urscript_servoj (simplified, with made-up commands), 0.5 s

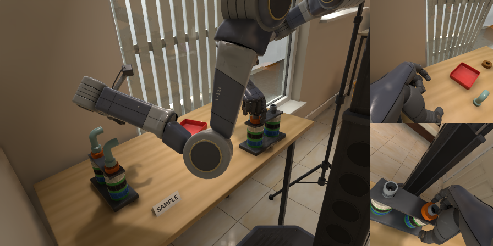R joints 22 66 -108 97 101 -79 -97, 243 -33 133, 0 0 -100, -98 18 0, 44, tips 15 7 125, 15 90 126, 7 43 74, -10 40 66, -22 39 59. L joints 85 31 -55 89 74 -90 -16, 423 322 202, -10 -60 -80, -99 17 0, 43, tips 15 -7 120, 15 -86 120, 6 -43 74, -10 -40 66, -21 -39 60. Torso joints 658. Base. Camera -208 634 534, 70 -54 -46, -65 -76 -9
right: servoj([0.3923, 1.1439, -1.8771, 1.6864, 1.7570, -1.3776, -1.6893])
right: rq_move(138)
right: set_thumb([0.015, 0.007, 0.125])
right: set_index([0.015, 0.090, 0.126])
right: set_middle([0.007, 0.043, 0.074])
right: set_ring([-0.010, 0.040, 0.066])
right: set_little([-0.022, 0.039, 0.059])
left: servoj([1.4842, 0.5432, -0.9545, 1.5600, 1.2964, -1.5652, -0.2825])
left: rq_move(142)
left: set_thumb([0.015, -0.007, 0.120])
left: set_index([0.015, -0.086, 0.120])
left: set_middle([0.006, -0.043, 0.074])
left: set_ring([-0.010, -0.040, 0.066])
left: set_little([-0.021, -0.039, 0.060])
set_torso([0.658])
set_base([0.000, 0.000, 0.0000])

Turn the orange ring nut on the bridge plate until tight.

right: servoj([0.3952, 1.1324, -1.8883, 1.7184, 1.7387, -1.3624, -1.6587])
right: rq_move(161)
right: set_thumb([0.016, 0.012, 0.124])
right: set_index([0.015, 0.083, 0.126])
right: set_little([-0.021, 0.039, 0.060])
left: rq_move(141)
left: set_thumb([0.015, -0.008, 0.119])
set_base([0.000, 0.000, -0.0003])
